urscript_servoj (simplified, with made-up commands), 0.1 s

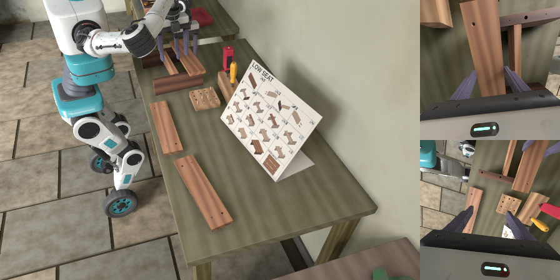R joints 136 62 -114 118 -64 96 -37, 361 -280 267, 0 0 -100, 100 0 0, 97. L joints 108 -8 -123 62 -56 70 -37, 510 -49 109, 0 1 -100, -100 8 0, 81. Torso joints 332. Base. Camera -66 -1476 998, 32 64 -70, 90 -44 0
right: servoj([2.3664, 1.0888, -1.9833, 2.0619, -1.1142, 1.6769, -0.6501])
right: rq_move(63)
left: servoj([1.8845, -0.1355, -2.1467, 1.0760, -0.9735, 1.2277, -0.6398])
left: rq_move(94)
set_torso([0.332])
set_base([0.000, 0.000, 0.0000])

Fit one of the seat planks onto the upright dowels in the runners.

left: servoj([1.8874, -0.1412, -2.1489, 1.0736, -0.9753, 1.2320, -0.6360])
left: rq_move(67)
set_base([0.000, 0.000, 0.0003])
